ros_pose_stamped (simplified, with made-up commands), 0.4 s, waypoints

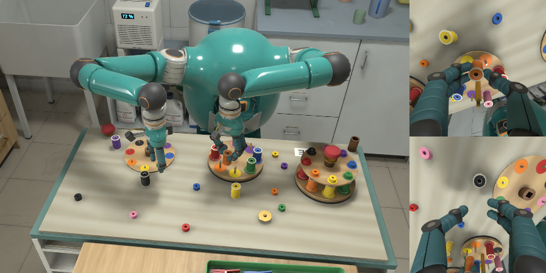R 483 -261 94, 0 0 -100, -96 -29 0, 34, tips 0 -26 145, 12 25 147, -12 25 146. L 459 -60 105, 0 0 -100, -60 -80 0, 19, tips 0 17 145, 12 -17 146, -12 -20 146. Base. Camera 1326 -158 920, -76 3 -65, 3 100 1
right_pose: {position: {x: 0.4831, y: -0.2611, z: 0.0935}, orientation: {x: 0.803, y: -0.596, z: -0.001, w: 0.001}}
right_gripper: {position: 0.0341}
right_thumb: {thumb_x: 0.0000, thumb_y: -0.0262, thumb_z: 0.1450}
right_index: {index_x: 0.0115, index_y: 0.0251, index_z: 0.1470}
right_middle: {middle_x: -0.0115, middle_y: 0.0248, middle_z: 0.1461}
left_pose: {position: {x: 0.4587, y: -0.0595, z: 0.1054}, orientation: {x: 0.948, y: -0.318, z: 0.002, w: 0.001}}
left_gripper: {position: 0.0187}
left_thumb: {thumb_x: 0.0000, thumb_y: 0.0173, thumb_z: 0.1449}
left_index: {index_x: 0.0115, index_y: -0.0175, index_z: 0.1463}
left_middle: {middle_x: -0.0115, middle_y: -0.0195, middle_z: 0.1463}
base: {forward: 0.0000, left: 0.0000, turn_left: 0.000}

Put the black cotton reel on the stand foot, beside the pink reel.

right_pose: {position: {x: 0.4925, y: -0.3023, z: 0.0787}, orientation: {x: 0.803, y: -0.596, z: 0.000, w: 0.002}}
right_thumb: {thumb_x: 0.0000, thumb_y: -0.0263, thumb_z: 0.1450}
right_index: {index_x: 0.0115, index_y: 0.0250, index_z: 0.1470}
right_middle: {middle_x: -0.0115, middle_y: 0.0249, middle_z: 0.1460}
left_pose: {position: {x: 0.4444, y: -0.0767, z: 0.1057}, orientation: {x: 0.947, y: -0.321, z: 0.002, w: 0.002}}
left_gripper: {position: 0.0036}
left_thumb: {thumb_x: 0.0000, thumb_y: 0.0093, thumb_z: 0.1419}
left_index: {index_x: 0.0115, index_y: -0.0120, index_z: 0.1440}
left_middle: {middle_x: -0.0115, middle_y: -0.0123, middle_z: 0.1439}
base: {forward: 0.0000, left: 0.0001, turn_left: 0.000}
